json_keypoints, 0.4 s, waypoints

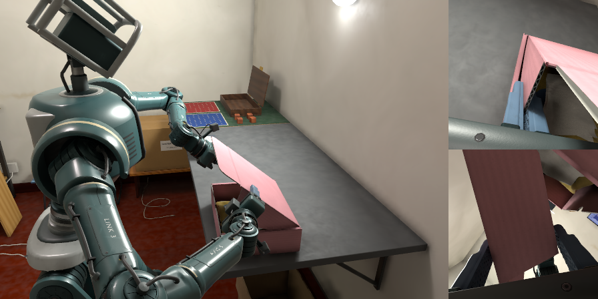R 418 -112 170, 27 95 -15, -64 6 -77, 75. L 438 136 141, 77 -6 -63, -7 -100 2, 3. Base. Camera 202 -875 666, 19 90 -40, 98 -21 0
{"right": {"points": [385.1, -226.4, 188.7, 448.2, -115.3, 206.8, 387.5, -109.5, 134.1]}, "left": {"points": [345.5, 143.0, 217.0, 437.6, 124.3, 141.6, 439.1, 146.9, 141.2]}, "base": [0.0, 0.0, 0.000]}

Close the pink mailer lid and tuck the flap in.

{"right": {"points": [384.9, -226.4, 187.9, 445.0, -115.0, 202.1, 390.6, -109.8, 137.1]}, "left": {"points": [346.2, 142.7, 216.6, 438.1, 123.4, 140.8, 439.6, 148.1, 140.4]}, "base": [0.0, 0.2, 0.000]}
